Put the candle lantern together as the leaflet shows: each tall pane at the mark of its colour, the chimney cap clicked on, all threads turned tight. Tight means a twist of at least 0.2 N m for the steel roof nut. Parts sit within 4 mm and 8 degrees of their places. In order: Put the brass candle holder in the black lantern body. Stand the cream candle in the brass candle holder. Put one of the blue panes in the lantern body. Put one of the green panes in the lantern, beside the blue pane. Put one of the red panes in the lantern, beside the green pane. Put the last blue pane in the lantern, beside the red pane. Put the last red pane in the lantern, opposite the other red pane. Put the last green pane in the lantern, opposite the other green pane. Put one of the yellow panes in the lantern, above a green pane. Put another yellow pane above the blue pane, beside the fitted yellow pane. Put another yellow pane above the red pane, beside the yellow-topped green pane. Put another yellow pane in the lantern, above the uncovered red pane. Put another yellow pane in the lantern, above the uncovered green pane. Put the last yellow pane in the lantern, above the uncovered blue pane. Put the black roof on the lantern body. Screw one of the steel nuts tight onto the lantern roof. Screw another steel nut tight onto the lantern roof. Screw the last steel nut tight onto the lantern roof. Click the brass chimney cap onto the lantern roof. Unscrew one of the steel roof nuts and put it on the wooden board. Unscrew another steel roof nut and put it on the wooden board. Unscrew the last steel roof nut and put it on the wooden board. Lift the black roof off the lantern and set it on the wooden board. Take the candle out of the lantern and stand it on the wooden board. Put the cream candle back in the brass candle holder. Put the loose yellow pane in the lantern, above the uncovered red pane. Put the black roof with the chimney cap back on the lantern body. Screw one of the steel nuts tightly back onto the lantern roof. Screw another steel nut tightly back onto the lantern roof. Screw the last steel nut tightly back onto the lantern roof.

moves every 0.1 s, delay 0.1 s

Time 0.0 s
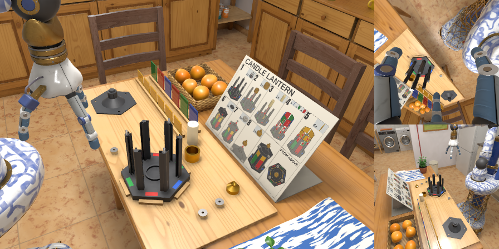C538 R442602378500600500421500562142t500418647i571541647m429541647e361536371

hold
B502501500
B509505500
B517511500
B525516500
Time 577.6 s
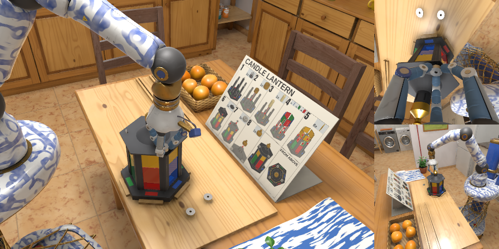C538 R488640408494599512404498473021t500481646i514510645m483509646e420548421

R500497500i501500500m499499499
R500494500500496500500i502500500
R501493500500477499500t500499500i501500500e499499493
R500494501501456498500t500499500
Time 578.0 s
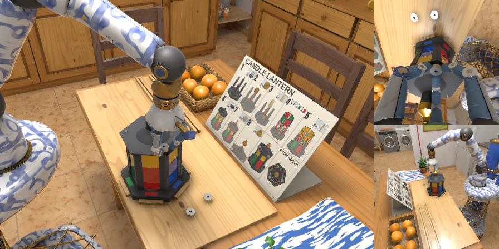C538 R488639407494599512402497480025t500479646i516510644m481509645e420548422

R500497501502447497500t500498500i502501501m499501501
R500499501503446495500t500500501i503501502m500502501
R499500500505447493500t500504499i500499501m503500500
R499499499507447492500t500501500i501500502m500501501
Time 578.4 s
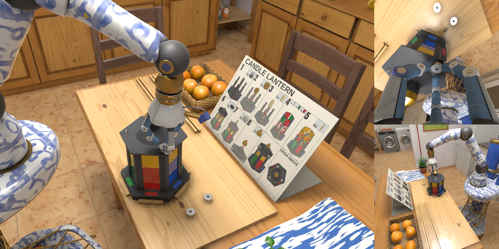C538 R489638408492599509441502419027t500477647i517511645m481510646e419547418

R500499499506447492500
R500500500504447493500i501501501
R500500501503446494500
R500500500503446494500
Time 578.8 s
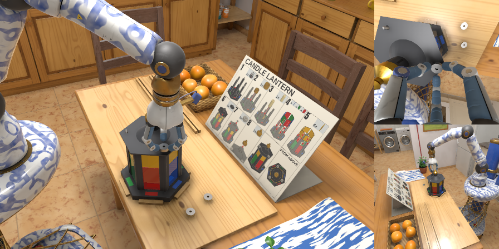C538 R488637407495599511519512403027t500478646i519511647m481510647e417546414

R500500500503447494500
R500500500503447494500
R500500500503447494500
R500500500503446494500
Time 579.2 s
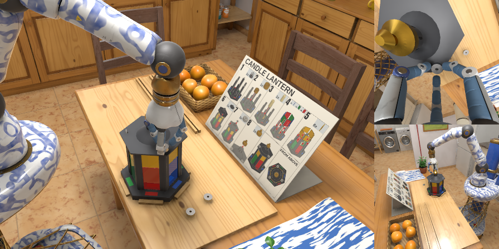C538 R488638407495599511585510449027t500478646i519511647m481510647e417546410

R500499501503446494500
R500500500503446494500e499500488
R500500500504447494500
R500500500504447494500
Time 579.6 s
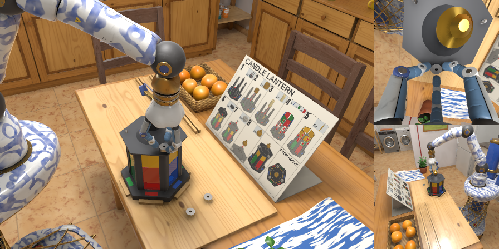C538 R488638407495599511596502529027t500478646i519511647m481510647e417546406

R500500501503447494500
R500499501503447493500
R500499500503447493500
R500500500503446494500
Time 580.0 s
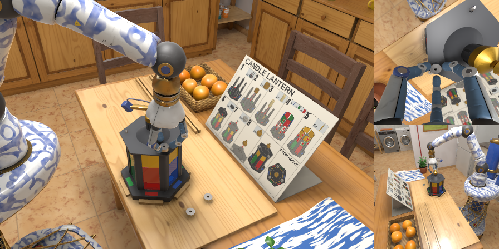C538 R488637408495599512545492589027t500478646i519511647m481510647e416546402

R500500500503446494500
R500500500503447493500
R500500500503447493500
R500500500503446493500
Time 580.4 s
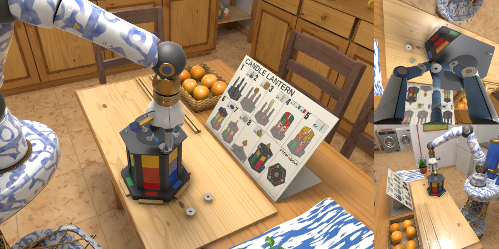C538 R488638407495599512464487592027t500478646i519511647m481510647e416547398

R500499500503446493500
R499499500503451494500e499504486
R500500500502470496500
R500500500500490499500
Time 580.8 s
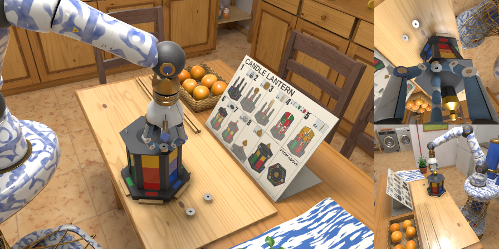C538 R488637407495599512408491538027t500478646i519511647m481510647e416548393

R500500501500498500500
hold
hold
hold
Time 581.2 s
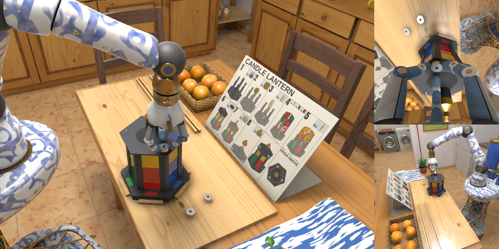C538 R488638407495599512405492529027t500478646i519511647m481510647e416548392

R500504500
R500508499t500502500i497498500m503499500
R500507499t500503499i495497498m505498498
R500504500t500512495i484491492m516491492
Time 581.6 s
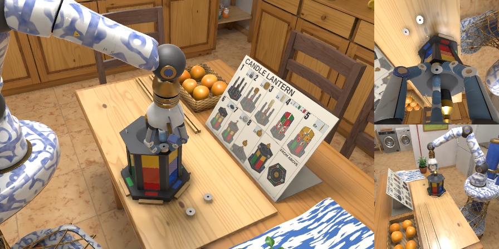C538 R488639407495599512405492529027t500478646i518511647m481510647e416549392

Rt500521489i474485482m526485483
R500501500500504500500t500514493i480489488m519489489
R500500500499523503500i481490489
R500500500497543506500
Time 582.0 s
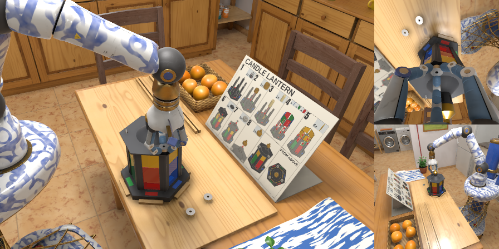C538 R488641407495599512405492531019t500483645i515508645m485509645e416549392

R501500500497552506500t500514493i479490488m520488487
R500500500497553506500t500516492i476488485m523486485
R500500500497553507500t500518490i473487482m525484482
R500500500497554507500t500519490i471487481
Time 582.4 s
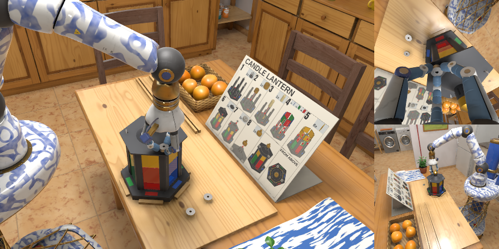C538 R488640407495599512451488586019t500483645i516508646m486509645e417548397

R500500500497554507500
R500500500497553507500
R500500500497553507500m524483483
R500500500497554507500
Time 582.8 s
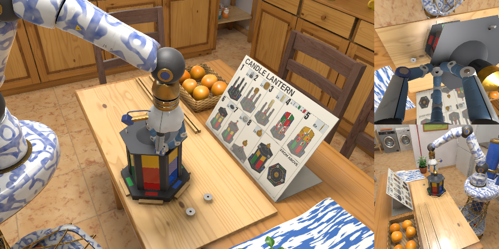C538 R488640407495599512531491594018t500483645i516507646m486510644e417547402

R500500500497554507500i470489480m523483484
R500500499497553507500e502500505
R500500499497553507500i471490481m522484485
R500500499497554506500
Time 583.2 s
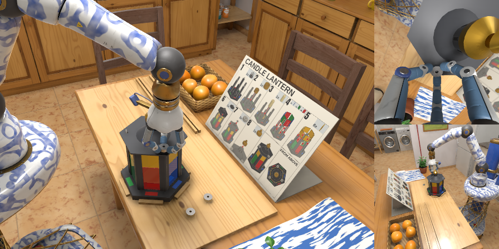C538 R488640407495599511591500541018t500483645i516507646m486509644e418546406

R500500499497554506500t500518490i471491482m521484486
R500500499497554507500
R500501499498553507500
R500501499497553506500i472492483m521486487
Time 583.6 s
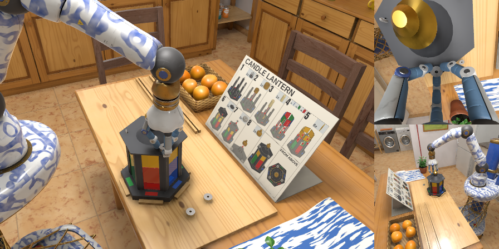C538 R489641407495599511592509461018t500482645i516507646m486508644e418546410

R500500499497554506500
R500500499497554507500t500520489m522486486
R499501499497554507500
R499501499497553506500m524487484e501501505
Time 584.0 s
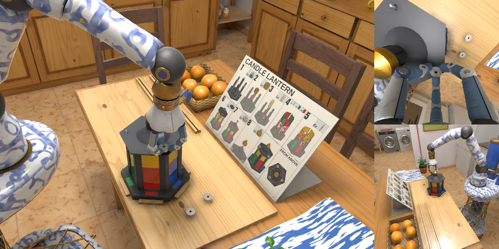C538 R489641407495599511533512406018t500482646i514508645m484507645e419547414

R499500499497553506500
R499500499498554506500i476491486m526488484
R499500499497554506500
R499500499497553506500t500515492i482492490m521490488
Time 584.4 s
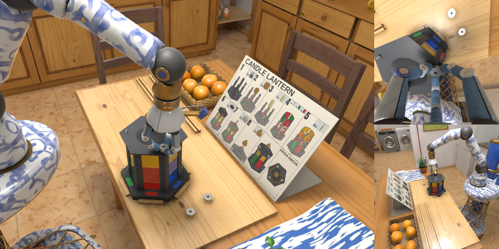C538 R489641407495599512453508412018t500482645i512508644m483507645e419547417

R499500499497553506500t500505498i494497497m508496497
R499500500497550506500t500499500i501500500m500500499
R500500500498531504500t500498500m500500499
R500500500t500498500i501501500m499500499
